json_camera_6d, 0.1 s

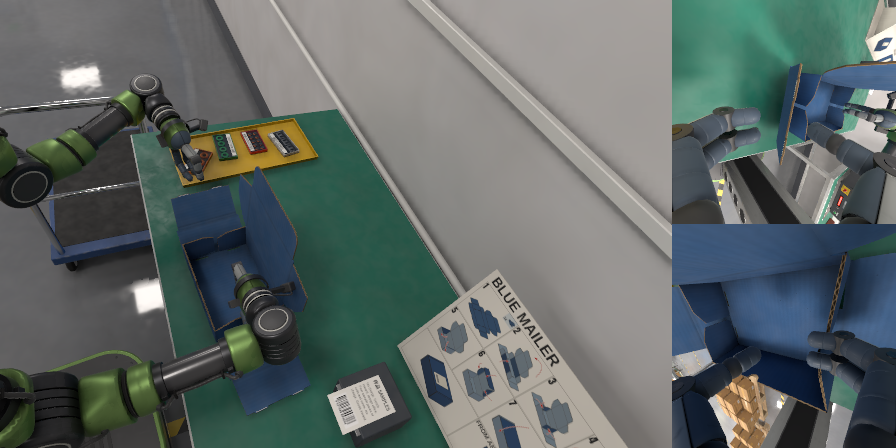R -200 161 915, -35 19 92, 33 94 -7, 45, tips 0 -32 130, 12 31 131, -12 30 131. L -339 -110 1041, 35 87 35, 53 12 -84, 45, tips 0 32 129, 12 -31 130, -12 -31 130. Base. Camera 913, 16 -62 -76
{"right": {"position": [-0.200, 0.161, 0.915], "rotation": [0.875, -0.282, 0.393, 0.332, 0.941, -0.065], "gripper": 0.045, "thumb": [0.000, -0.032, 0.130], "index": [0.012, 0.031, 0.131], "middle": [-0.012, 0.030, 0.131]}, "left": {"position": [-0.339, -0.110, 1.041], "rotation": [0.773, -0.475, 0.421, 0.532, 0.124, -0.837], "gripper": 0.045, "thumb": [0.000, 0.032, 0.129], "index": [0.012, -0.031, 0.130], "middle": [-0.012, -0.031, 0.130]}, "base": [0.000, 0.000, 0.000]}

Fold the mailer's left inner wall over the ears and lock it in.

{"right": {"position": [-0.204, 0.167, 0.922], "rotation": [0.871, -0.276, 0.407, 0.322, 0.945, -0.049], "gripper": 0.053, "thumb": [0.000, -0.032, 0.130], "index": [0.012, 0.040, 0.134], "middle": [-0.012, 0.038, 0.134]}, "left": {"position": [-0.343, -0.116, 1.046], "rotation": [0.768, -0.482, 0.423, 0.538, 0.127, -0.833], "gripper": 0.046, "thumb": [0.000, 0.032, 0.129], "index": [0.012, -0.031, 0.131], "middle": [-0.012, -0.030, 0.130]}, "base": [0.000, 0.000, 0.000]}
